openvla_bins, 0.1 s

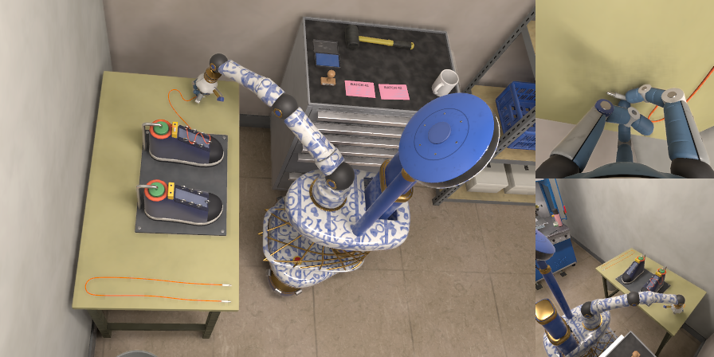R -294 -348 2323, -41 41 82, -89 1 -46, 16, tips 0 28 101, 9 5 134, -9 4 134. Base. Camera 1962, 17 -43 -89

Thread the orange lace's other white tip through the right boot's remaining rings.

128 128 128 128 128 128 1 128 128 128 126 127 127 130 127 127 128 128 128
